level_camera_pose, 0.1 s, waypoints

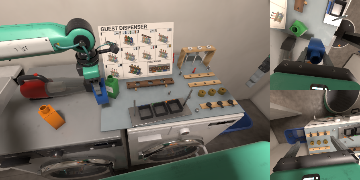R 465 324 319, 0 100 0, -98 0 -20, 110. L -150 376 343, 0 100 0, 28 0 -96, 50. Base. Camera 567, 0 76 65, 100 0 0
R616581330500600500402500480110 L462594336500600500528500404050 B500500500

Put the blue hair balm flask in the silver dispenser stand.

L467588335500600500512500401038
